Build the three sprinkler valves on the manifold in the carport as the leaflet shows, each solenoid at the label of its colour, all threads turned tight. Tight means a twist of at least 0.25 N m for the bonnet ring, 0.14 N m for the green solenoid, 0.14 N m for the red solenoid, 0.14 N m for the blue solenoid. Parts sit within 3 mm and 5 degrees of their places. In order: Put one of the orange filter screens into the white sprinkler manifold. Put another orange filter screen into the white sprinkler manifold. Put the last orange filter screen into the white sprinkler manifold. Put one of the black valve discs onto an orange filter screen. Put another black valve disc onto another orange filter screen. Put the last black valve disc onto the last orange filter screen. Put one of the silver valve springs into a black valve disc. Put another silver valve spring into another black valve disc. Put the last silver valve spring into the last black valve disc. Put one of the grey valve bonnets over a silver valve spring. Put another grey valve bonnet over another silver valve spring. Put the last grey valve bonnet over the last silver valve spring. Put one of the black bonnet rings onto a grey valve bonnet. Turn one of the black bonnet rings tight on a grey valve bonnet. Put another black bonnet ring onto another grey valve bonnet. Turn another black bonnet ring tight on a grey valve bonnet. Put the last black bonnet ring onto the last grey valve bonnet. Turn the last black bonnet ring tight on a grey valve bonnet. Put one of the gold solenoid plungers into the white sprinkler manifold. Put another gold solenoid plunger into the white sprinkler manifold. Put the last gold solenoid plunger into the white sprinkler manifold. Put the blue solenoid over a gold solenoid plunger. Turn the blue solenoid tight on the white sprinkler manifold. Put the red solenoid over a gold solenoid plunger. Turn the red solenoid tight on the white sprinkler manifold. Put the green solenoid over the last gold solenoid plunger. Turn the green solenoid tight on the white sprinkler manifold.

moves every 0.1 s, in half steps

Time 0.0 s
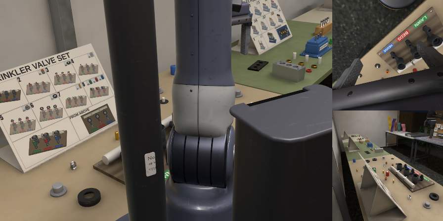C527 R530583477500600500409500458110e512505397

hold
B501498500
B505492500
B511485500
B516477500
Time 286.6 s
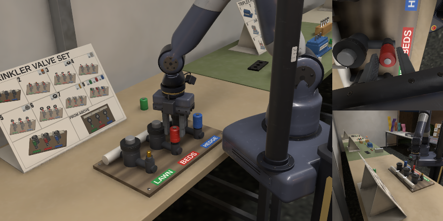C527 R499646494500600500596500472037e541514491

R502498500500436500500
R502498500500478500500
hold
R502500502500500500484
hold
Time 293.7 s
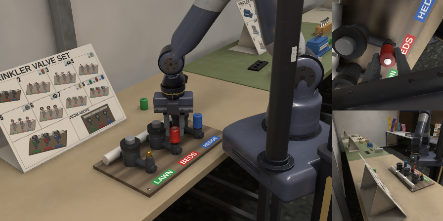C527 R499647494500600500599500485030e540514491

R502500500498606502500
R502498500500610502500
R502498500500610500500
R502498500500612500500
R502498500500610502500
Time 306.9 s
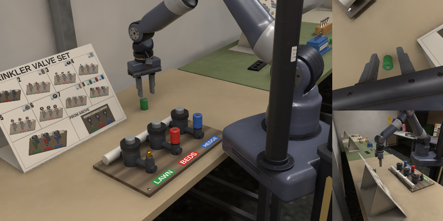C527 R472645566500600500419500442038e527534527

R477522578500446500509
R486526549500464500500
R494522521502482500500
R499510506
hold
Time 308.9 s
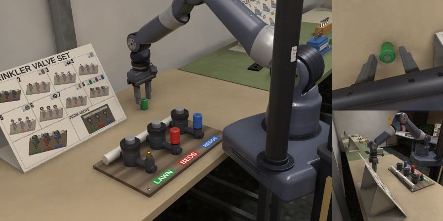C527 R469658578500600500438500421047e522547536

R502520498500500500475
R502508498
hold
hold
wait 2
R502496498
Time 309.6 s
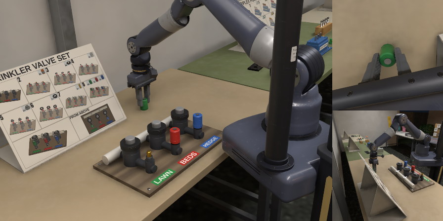C527 R469661578500600500438500421029e521549537

R502478496500500500490
R503460488500496500500
R506452462500470500500
R509456437500444500500
R509462420500432500500
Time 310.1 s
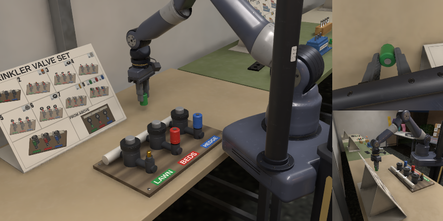C527 R470652570500600500457500410029e523540531

R510464415500426500500
R510466413500426500500
R510468413500428500500
R510468411500426500500
R510466411500426498500
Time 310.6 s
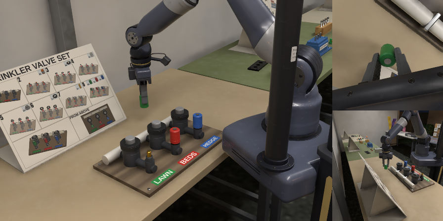C527 R473643547499600500525501403029e528527517

R510468411500426498500
R510468413498426500500
R510468413498426500500
R508470412500428500500
R508474410500426500500
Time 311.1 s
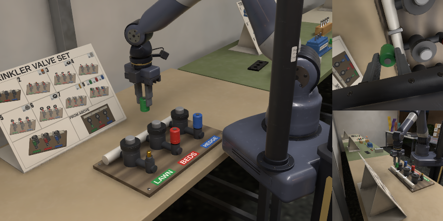C527 R475635522500600500582500443029e535519503

R510480411500426500500
R510488411498426500500
R510494409498426500500
R510498407500426500500
R510498409500428500500
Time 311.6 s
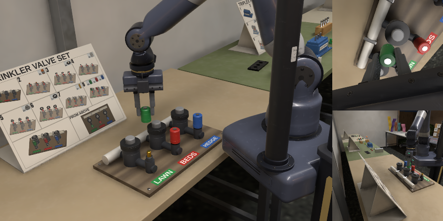C527 R478632497500600500599500510029e539515492

R508498406498428500500
R508500406498430500500
R510508413500430500500
R508514424500432500500
R505522456498458500500
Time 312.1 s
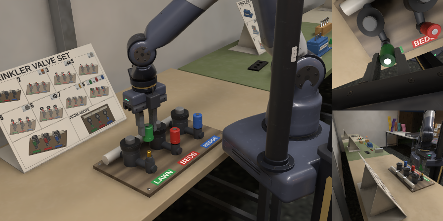C527 R481634473500600501571500571029e539515482

R504524482
R502514496
hold
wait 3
R502500502
R500500502
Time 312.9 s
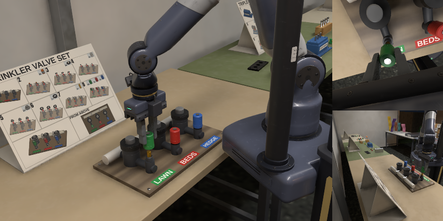C527 R481637471500600500567500574029e537516481

hold
hold
hold
R502508504
R502518504
R502526502
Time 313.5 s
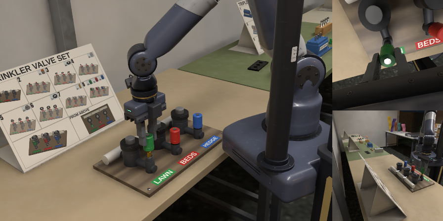C527 R480639472500600500567500574029e536517481

R502528502
R500524502
R502516500
R502510500
R502508500
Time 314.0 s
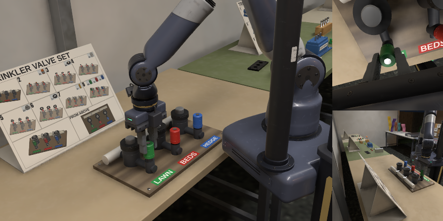C527 R480645472500600500567500574029e532519480

hold
hold
R500500502500532500500
R500500500500568500500
R500500500500590502500
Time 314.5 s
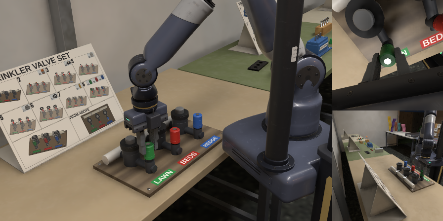C527 R481646472500600500583500556029e531520480

R500500500500604500500
R500500502500610500500
R500500502500610502500
R500500502500610502500
R500500502500610500500
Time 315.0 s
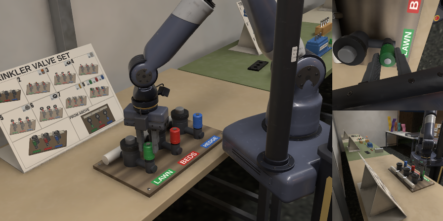C527 R481646472500600500591500459029e531520480

R500500502500612500500
R500500502500610502500
R500500502500610502500
R498500502500608502500
R498500502500610502500
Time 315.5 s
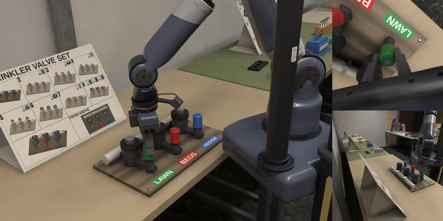C527 R481646472500600500511500401029e531520480

R500500502500612502500
R500500502500610502500
R500500502500610502500
R500500502500612502500
R500500502500610502500
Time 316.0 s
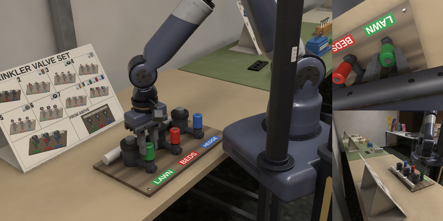C527 R481646472501600500419501441029e531520480

R500500502500610502500
R500500502500608502500
R500500502500610502500
R500500502500612502500
R500500502500612502500
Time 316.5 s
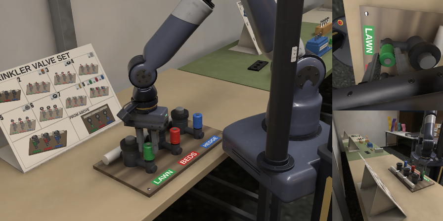C527 R481646472501600500409501541029e531520480

R500500502500608502500
R500500502500598502500
R500500502500580502500
R500500502502546502500
R502500502502516502500
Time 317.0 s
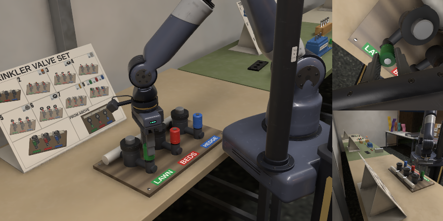C527 R481646472500600500464500593029e531520480

hold
hold
R502500502500500500510
R502500502500500500509
hold
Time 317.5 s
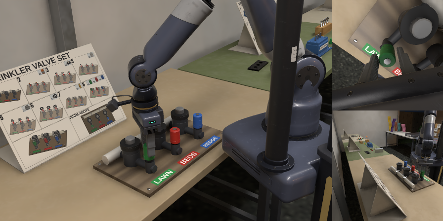C527 R480646472501600499465501594038e531520480

hold
R500500500502492502500
R500500500502454502500
R502498500500412500500
R502498502500394500500
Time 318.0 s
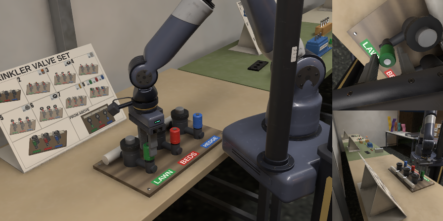C527 R480646472500600500435500576038e531520480

R500498502500392500500
R502500500500392500500
R502500500500390500500
R502500500502390500500
R502498500502388500500
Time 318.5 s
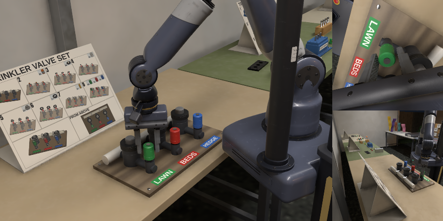C527 R480646472500600500401500483038e531520480

R502498500500390500500
R502498502500392500500
R502500502500390500500
R502500500500390500500
R502500500502392500500
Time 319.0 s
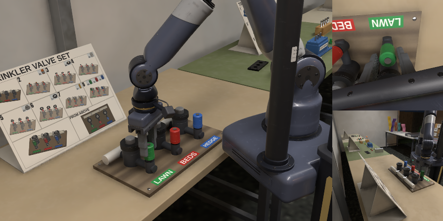C527 R480646472500600500465500406038e531520480

R502498500502388500500
R502498500500390500500
R500498500500392500500
R500500502502390500500
R502500500502388500500
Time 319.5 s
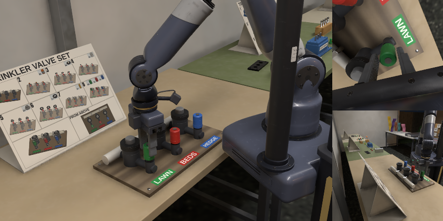C527 R480646472500600500563500423038e531520480

R502498500500388500500
R502498500500392500500
R502500502502392500500
R502500500502398500500
R502498500500436500500
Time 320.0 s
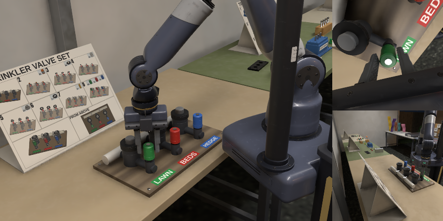C527 R480647472500600500599500514038e531520480

hold
R502498502500498500500
R502500500500500500483
hold
hold
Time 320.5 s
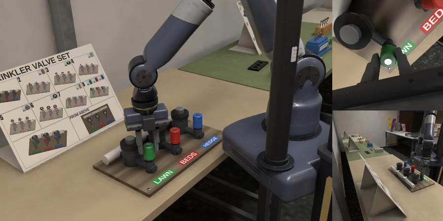C527 R481646472500600500597500524030e531520480

hold
R500498500500508500500
R500498500500546500500
R500498500500586502500
R500498500500608502500
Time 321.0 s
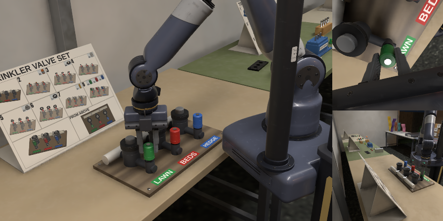C527 R481646472500600500600500491029e531520480

R500498500500612500500
R500498502500610502500
R500498502500610502500
R498498502500612502500
R498498502500612502500
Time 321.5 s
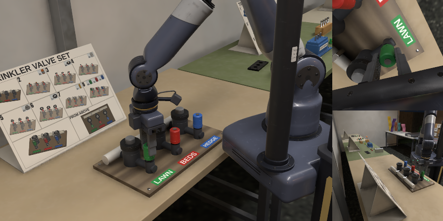C527 R481647472500600500542500409029e531520480

R498498502500610502500
R498498502500612502500
R498498502500612502500
R498498502500610502500
R498498502500610502500
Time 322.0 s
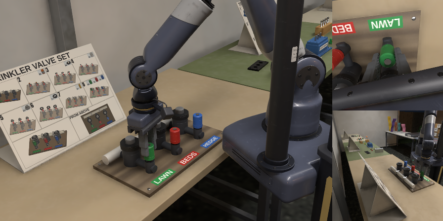C527 R481647472501600500443501418029e531520480

R498498502500612502500
R498498502500612502500
R500498504500610502500
R500498504500610502500
R500498504500612502500
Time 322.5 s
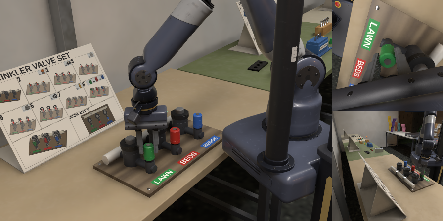C527 R481647472501600500400501509029e530520480

R500498504500612502500
R500498502502610502500
R500498502502608502500
R500498502500604502500
R500498502500564502500
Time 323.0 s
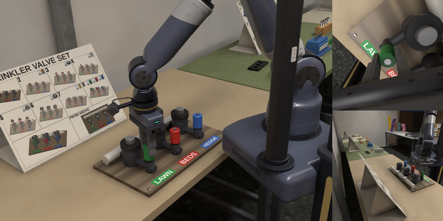C527 R480647472500600500456500590029e530520480

R500498502500522500500
hold
hold
R500498502500500502510
R500498502500500502508
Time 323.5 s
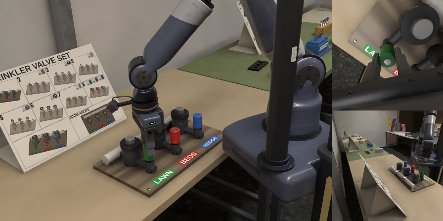C527 R480647472500600500465500594032e531520480

R502498502
hold
R502500500500492500500
R502500500502454500500
R502498500502412500500
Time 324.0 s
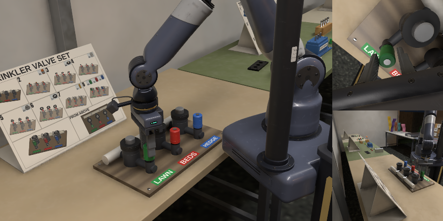C527 R480647472500600500451500587037e531520480

R502498500500394500500
R502500502500390500500
R502500502500390500500
R502498500500390500500
R502498500502390500500
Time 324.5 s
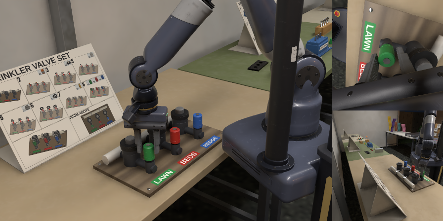C527 R480647472500600500400500504037e531520480

R502498500502390500500
R502500500500390500500
R502500500500390500500
R502500502502390500500
R502498500502390500500
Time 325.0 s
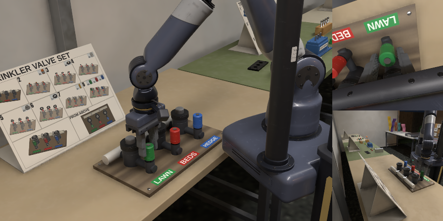C527 R480647472499600500446500416037e531520480

R502498500500390498500
R502498500500390498500
R502500502500390500500
R502500500500390500500
R502498500502388500500
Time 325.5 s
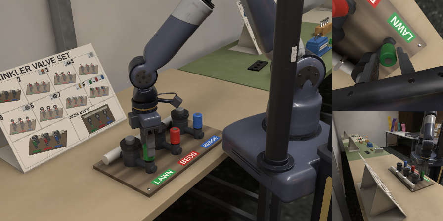C527 R480647472500600500546500411037e530520480

R500498500502388500500
R502498500500390500500
R502500502500390500500
R502500502500392500500
R502500500500398500500
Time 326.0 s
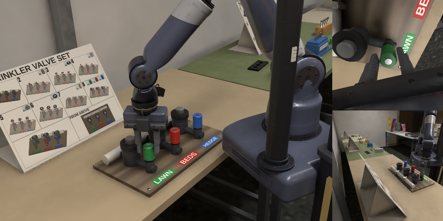C527 R480647472500600500600500496037e530520480

R502498500500438500500
R502498500500478500500
hold
R502498500500500502484
hold
